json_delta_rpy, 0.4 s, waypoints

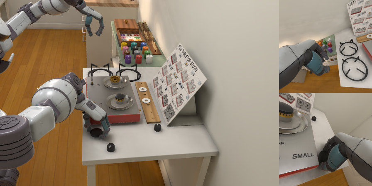R 619 -234 21, 2 -1 -100, 82 -57 2, 52, tips 21 20 153, 34 93 155, 9 92 155. L 643 415 243, 1 0 -100, -94 -33 -1, 24, tips 21 -36 153, 34 -80 154, 9 -80 155. Base. Camera 576 -1195 843, 19 82 -53, 98 -18 8

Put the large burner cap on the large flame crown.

{"right": {"position": {"x": -0.3, "y": 0.1, "z": 7.9}, "rotation": {"roll": -0.1, "pitch": -0.1, "yaw": 0.0}, "grip": 0.30, "thumb": {"thumb_x": 1.0, "thumb_y": 15.0, "thumb_z": -2.0}, "index": {"index_x": -1.2, "index_y": -9.0, "index_z": -1.3}, "middle": {"middle_x": 0.0, "middle_y": -8.0, "middle_z": -1.6}}, "left": {"position": {"x": -0.1, "y": -0.1, "z": -0.2}, "thumb": {"thumb_x": -0.2, "thumb_y": -0.3, "thumb_z": 0.1}, "index": {"index_x": 0.0, "index_y": -0.3, "index_z": 0.2}, "middle": {"middle_x": 0.0, "middle_y": -0.2, "middle_z": 0.1}}, "base": {"forward": 0.0, "left": 0.1, "turn_left": 0.0}}
